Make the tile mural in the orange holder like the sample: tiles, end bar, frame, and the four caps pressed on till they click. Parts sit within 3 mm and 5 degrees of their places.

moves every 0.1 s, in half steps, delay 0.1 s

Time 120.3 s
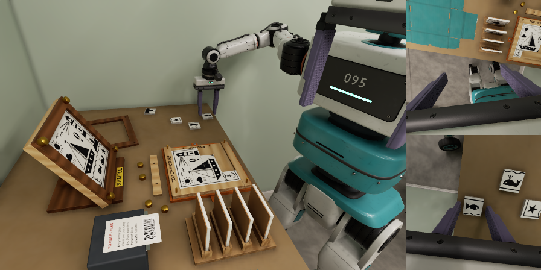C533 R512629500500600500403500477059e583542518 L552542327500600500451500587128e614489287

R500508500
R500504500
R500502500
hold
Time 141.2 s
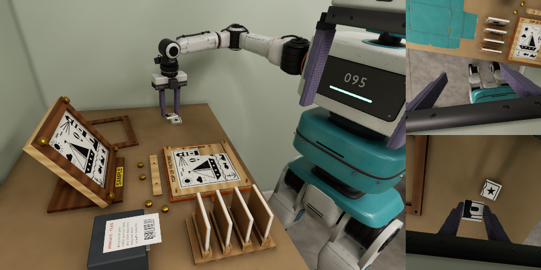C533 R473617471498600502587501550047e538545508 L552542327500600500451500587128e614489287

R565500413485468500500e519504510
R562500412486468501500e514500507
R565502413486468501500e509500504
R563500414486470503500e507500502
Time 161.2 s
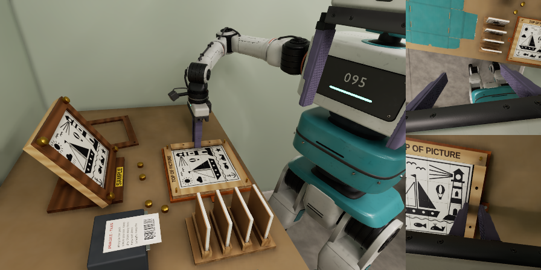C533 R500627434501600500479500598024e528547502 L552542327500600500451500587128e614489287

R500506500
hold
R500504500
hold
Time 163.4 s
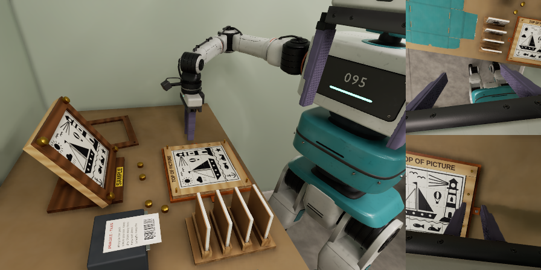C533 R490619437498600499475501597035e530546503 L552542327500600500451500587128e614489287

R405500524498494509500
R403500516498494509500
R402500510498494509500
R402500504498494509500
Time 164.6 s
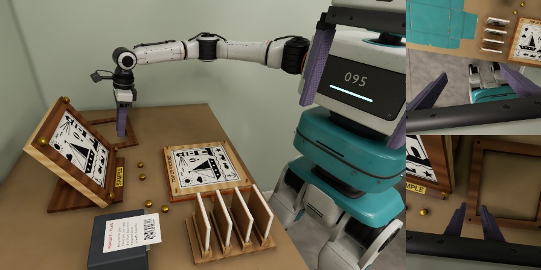C533 R427619437483598492464501593035e506549474 L552542327500600500451500587128e614488287

R445522471501496510500
R471514483
R490504492
hold
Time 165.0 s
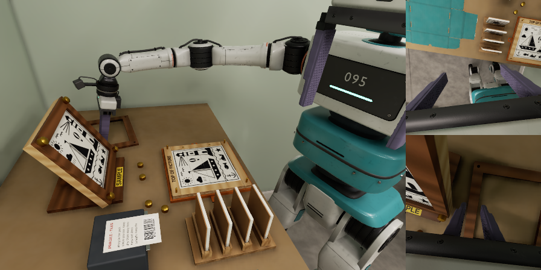C533 R415623431479597491461500592035e501552460 L552542327500600500451500587128e614488287

hold
R496522499
R493542498499500502500
R495542495
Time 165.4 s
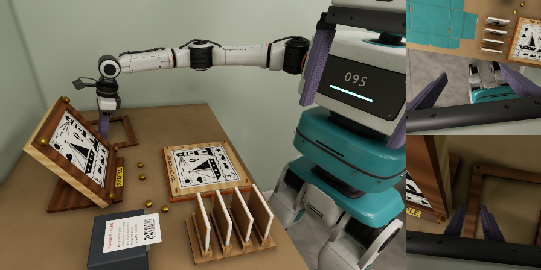C533 R415624431478597491461500592035e501553459 L552542327500600500451500587128e614488287

R498528499
R500516500
R500508500
R500504500
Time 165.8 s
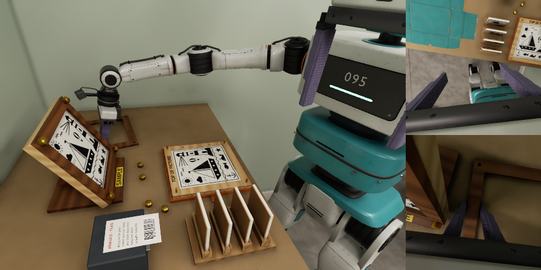C533 R414631430477597490461500592035e501556457 L552542327500600500451500587128e614488287

hold
R500500500500502500465
hold
hold
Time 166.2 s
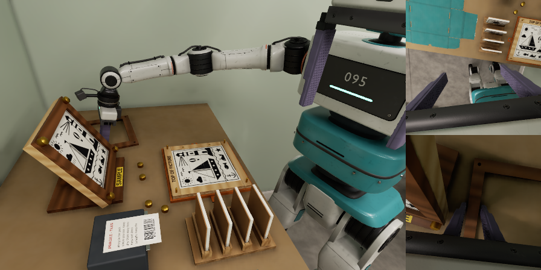C533 R414632430477597491462500592035e501556457 L552542327500600500451500587128e614488287

hold
R500498500
R500482500
R505462503
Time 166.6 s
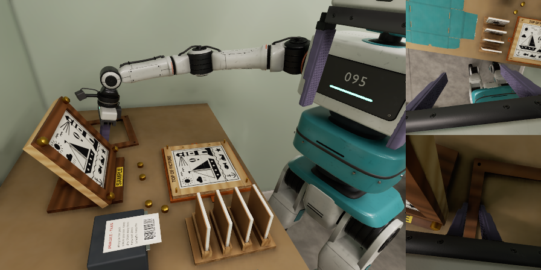C533 R414632430477597491462500592027e501556457 L552542327500600500451500587128e614488287

R526458514e510474557
R551462528502502500500
R571464538
R585456540500502498500
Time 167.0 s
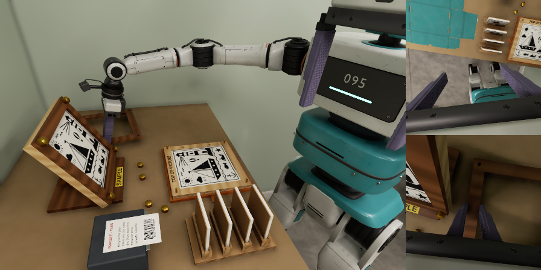C533 R420624433477597491463499593027e504552469 L552542327500600500451500587128e614489287

R592454539500504498500
R594454536502504500500
R597462533502502500500
R600474528501502498500
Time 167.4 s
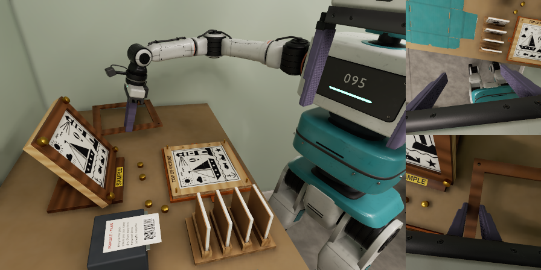C533 R439615442476597492465499594027e516548490 L552542327500600500451500587128e614489287

R604486521501504498500
R608494512
R610498501500502498500
R609500489501504498500
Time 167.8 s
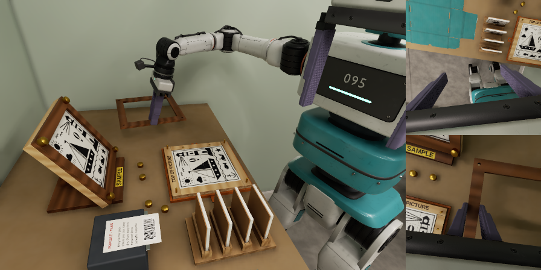C533 R461611447476597493468499595027e531546504 L552542327500600500451500587128e614489287

R602500472502504500500
R596500457502502500500
R589500442501502498500
R581500428500504498500
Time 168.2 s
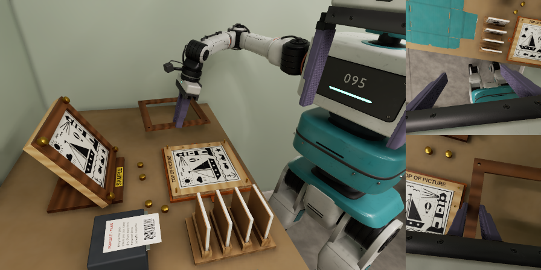C533 R484611441476597495470498595027e539544509 L552542327500600500451500587128e614489287

R570500416500504500500
R557500407502502500500e417508441 Le500498500
R547500401502502500500
R538498399
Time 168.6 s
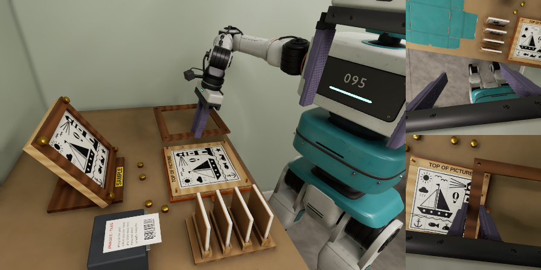C533 R499611424476597496473498596027e527546501 L552542327500600500451500587128e614489287

R534502397500502500500
R527506396500504500500
R521518396e436510378
R518530399500502500500
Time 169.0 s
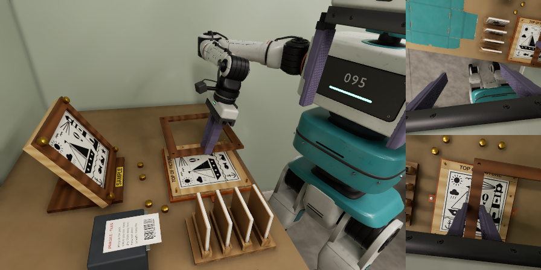C533 R507612401476597497476497597027e508549477 L552542327500600500451500587128e614489287

R513530412
R509528428500502502500
R503518456
R502506485500502500500
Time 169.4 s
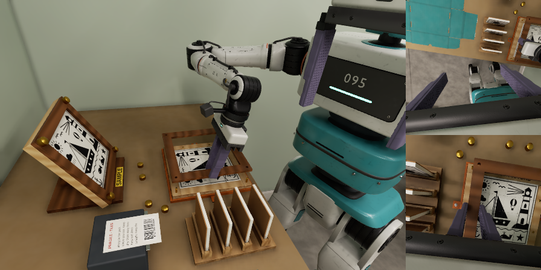C533 R510618382476597498478496597027e500552454 L552542327500600500451500587128e614489287

hold
hold
hold
hold
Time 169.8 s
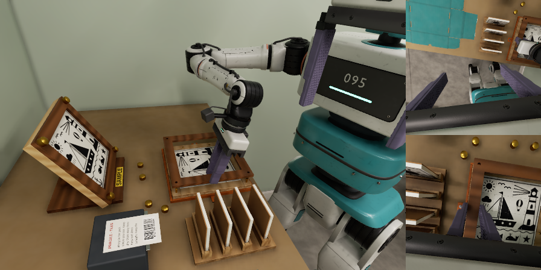C533 R510619380476597498479497598027e500553452 L552542327500600500451500587128e614489287

R500510500
R500520500
R500518500
R500510500
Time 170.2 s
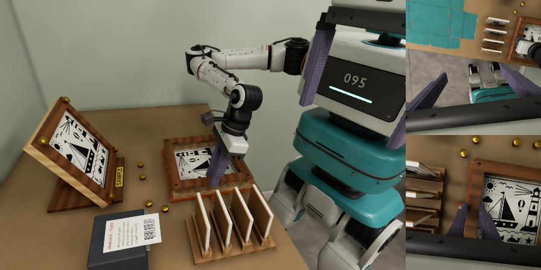C533 R510622380476597498479497598027e500554451 L552542327500600500451500587128e614489287

R500508500
R500506500
R500506500498500499500
R500504500495500497500
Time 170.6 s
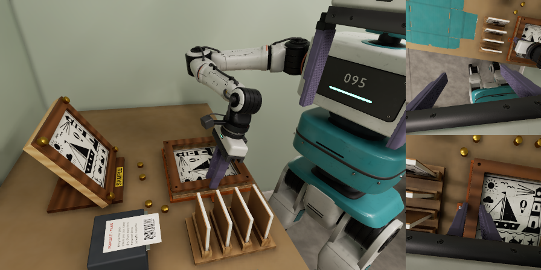C533 R510624380476597498479497598027e500555451 L552542327500600500451500587128e614489287

R500504502496500499500
R500504500
hold
R500500500
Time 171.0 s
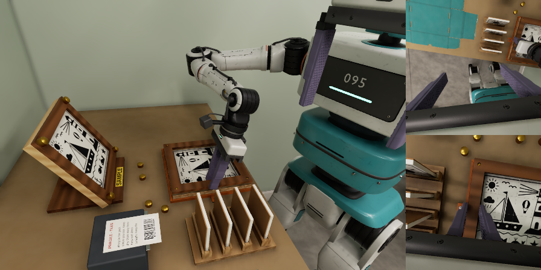C533 R510625380477597495479500598027e500556454 L552542327500600500451500587128e614489287

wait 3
R500504500
R500510500
R500510500
R500506500500500500510
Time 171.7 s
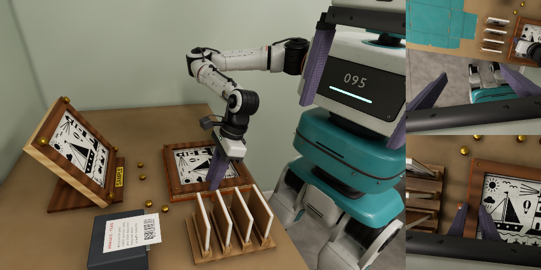C533 R510626380477597495479500598027e501557454 L552542327500600500451500587128e614489287

R500502500500500498508
hold
hold
hold
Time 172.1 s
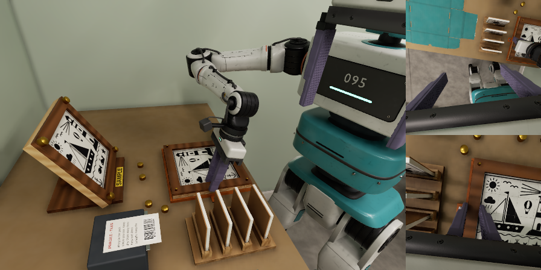C533 R510627380477597495479500598032e501557454 L552542327500600500451500587128e614489287

hold
R500496500
R500476500
R502458500
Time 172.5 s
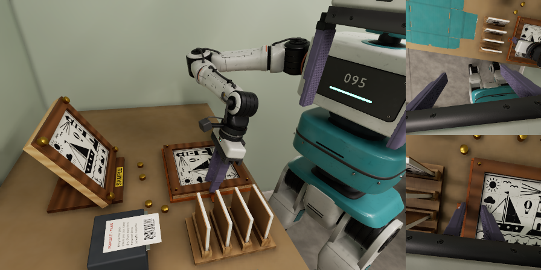C533 R510626380477597495479500598035e501557454 L552542327500600500451500587128e614489287

R502470501
R500490500
hold
hold
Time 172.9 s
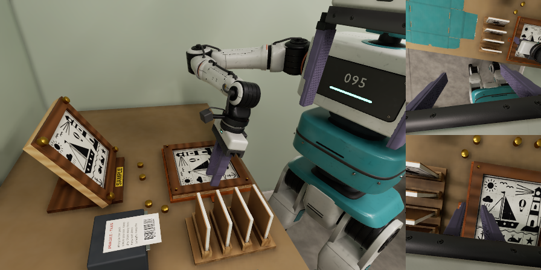C533 R510621380477597495479500598035e500555454 L552542327500600500451500587128e614489287

R475492508501500496496
R448482515502500491500
R425484515503500487500e505478528
R410490504503500487500
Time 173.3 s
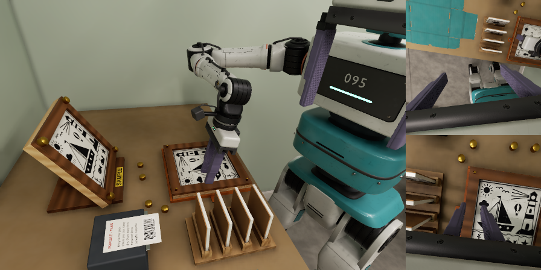C533 R505619381480598496479500598035e501553458 L552542327500600500451500587128e614489287

R409496482503500489500
R417502459501500489500
R432514437501500489500
R450526424504498491500
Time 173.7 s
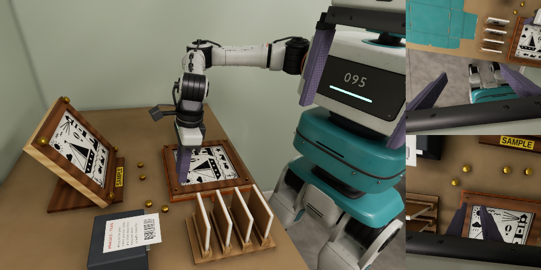C533 R486618378491600498479500598031e500551454 L552542327500600500451500587128e614489287

R470532429504498491500
R484530444502500491500
R494518467
R499506488500500500500
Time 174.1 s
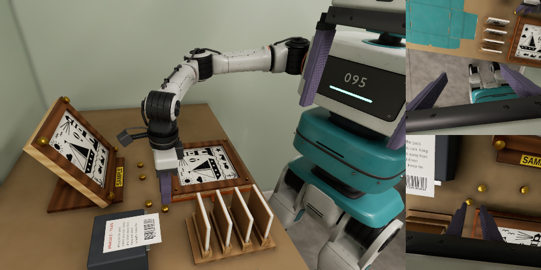C533 R478624364500600500478500598031e499555436 L552542327500600500451500587128e614488287

hold
hold
hold
hold
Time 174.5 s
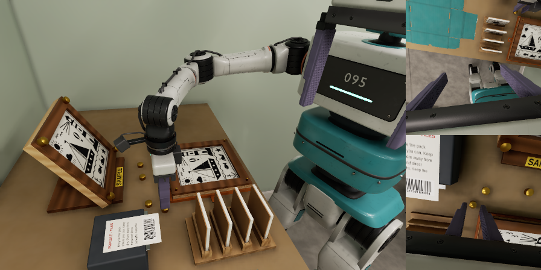C533 R478624362500600500478500598031e499555434 L552542327500600500451500587128e614488287

R500516500
R501534498
R501536498
R500526500e501504504
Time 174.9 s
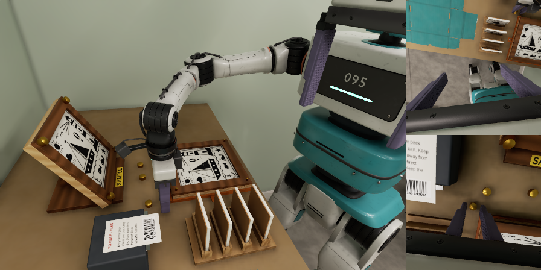C533 R478629362500600501478499598031e500557434 L552542327500600500451500587128e614489287

R500516500
R500508500
R500504500
hold
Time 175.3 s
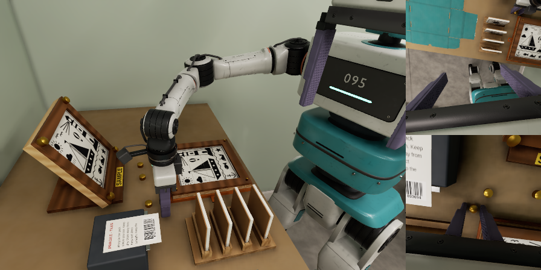C533 R478632362500600500478499598031e500558433 L552542327500600500451500587128e614489287

hold
R500500500498500499469
hold
R500500500500500500500
hold
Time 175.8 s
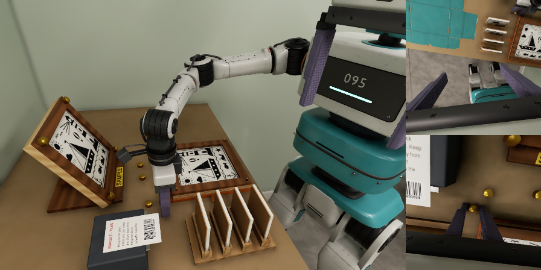C533 R478632362500600499478501598022e500558434 L552542327500600500451500587128e614489287

hold
hold
R500490500
R500474500
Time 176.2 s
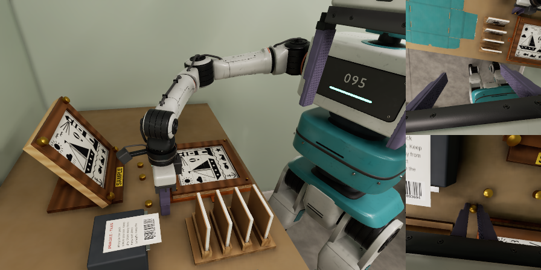C533 R478632362500600500478500598019e500558434 L552542327500600500451500587128e614489287

R502454510
R512438530
R520444547
R522468554
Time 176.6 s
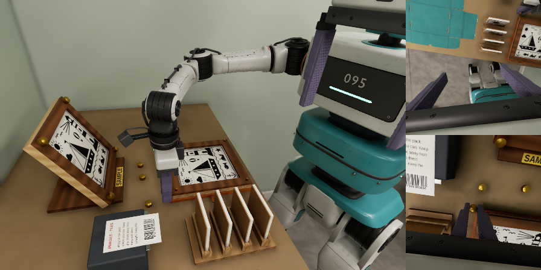C533 R480621366499600499478500598019e499554438 L552542327500600500451500587128e614489287

R518490545
R510498522
hold
hold
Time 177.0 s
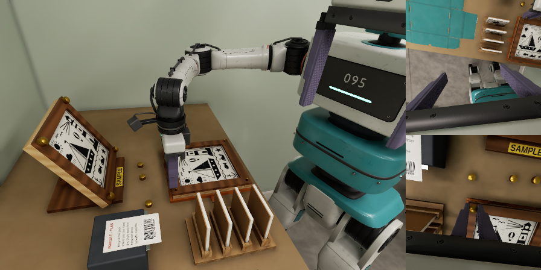C533 R483619374500600500478500598019e499553447 L552542327500600500451500587128e614489287

hold
R509514502
R515524502
R513522503
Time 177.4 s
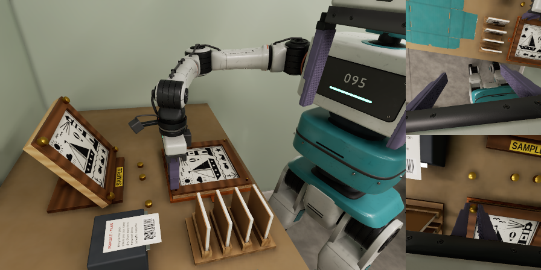C533 R484621374500600500478500598019e499553447 L552542327500600500451500587128e614489287

R504512501
R500510500
R500508500
R500506500
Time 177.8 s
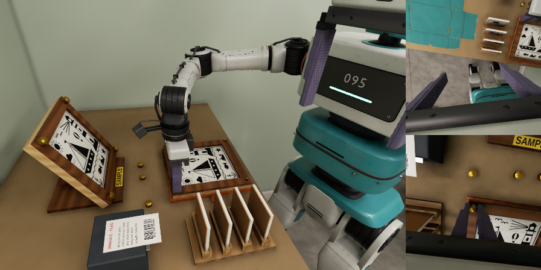C533 R485624374500600500478500598019e499555448 L552542327500600500451500587128e614489287

hold
hold
hold
R500504500
R500510500
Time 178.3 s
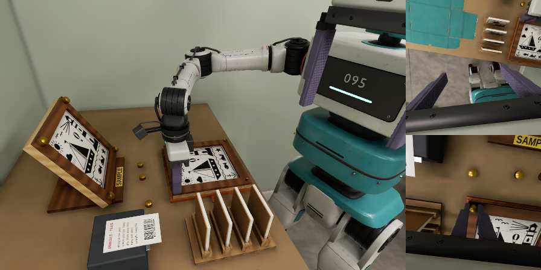C533 R485624374500600500478500598019e499555448 L552542327500600500451500587128e614489287

R500514500
R500520500e500498500
R500526500e500500500
R500528500e501510498
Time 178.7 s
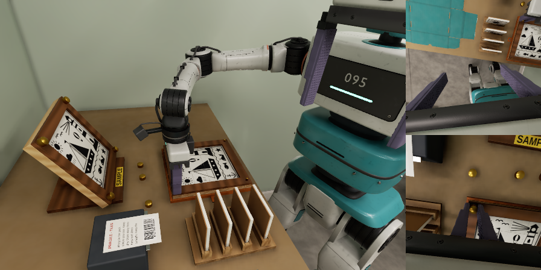C533 R485625374499600500478500598019e499555448 L552541328499600500451500587128e614489287

hold
hold
hold
hold
R500512500
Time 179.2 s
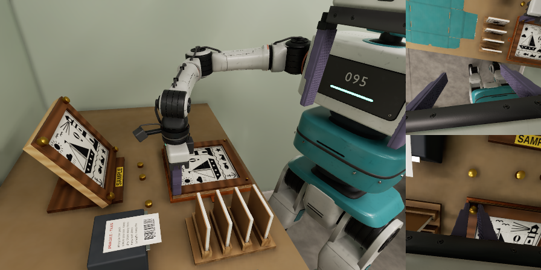C533 R485626374500600500478500598019e499555448 L552542328499600500451500587128e614488287

R500504500
R500498500
R500496500
hold
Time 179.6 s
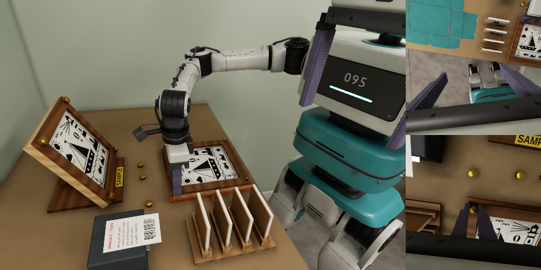C533 R485626374500600500478500598019e499555448 L552542327500600500451500587128e614489287

hold
R500498500
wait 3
R500492500
R500486500
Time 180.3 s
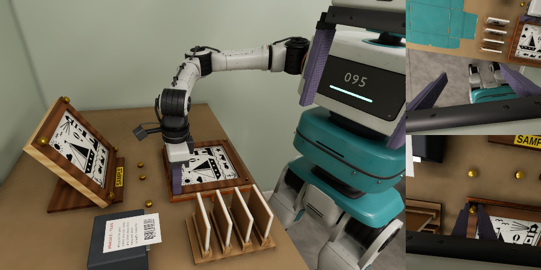C533 R485625374500600500478500598019e499555448 L552542327500600500451500587128e614488287

R500492500
R500504500
R500510500
R500510500
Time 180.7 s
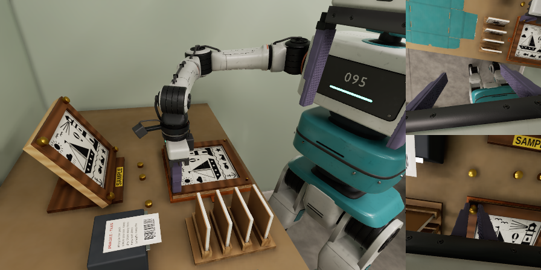C533 R485623374500600500478500598019e499554448 L552542327500600500451500587128e614488287

R500506500
hold
hold
R500502500
R500502500500500500510
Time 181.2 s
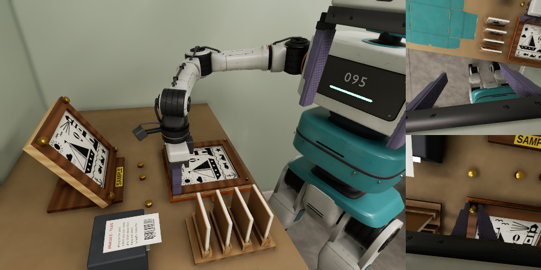C533 R485625374500600500478500598019e500555448 L552542327500600500451500587128e614488287

R500502500500500500508
hold
hold
R500496500
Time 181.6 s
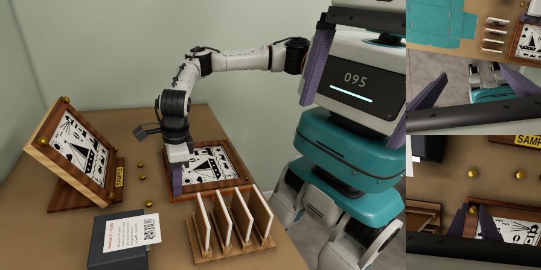C533 R485625374500600500478500598029e500555448 L552542327500600500451500587128e614488287

R500480500
R500464500
R500474500
R500492500
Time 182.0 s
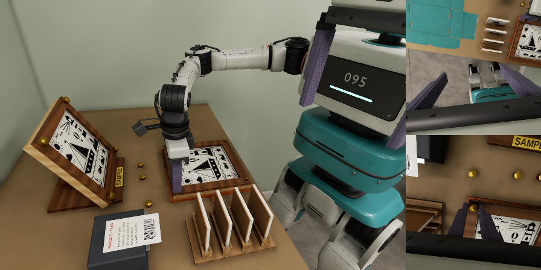C533 R485621374500600500478500598027e499553448 L552542327500600500451500587128e614488287

hold
R500500500500500500473
hold
hold
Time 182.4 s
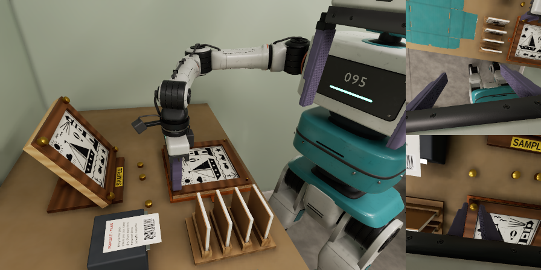C533 R485620374500600500478500598027e499553448 L552542327500600500451500587128e614488287

hold
hold
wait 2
R500506500
R500512500
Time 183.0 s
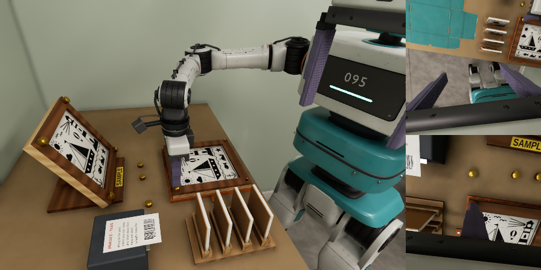C533 R485620374500600500478500598000e499553448 L552542327500600500451500587128e614488287

R500518500
R500522500
R500528502
R500536502
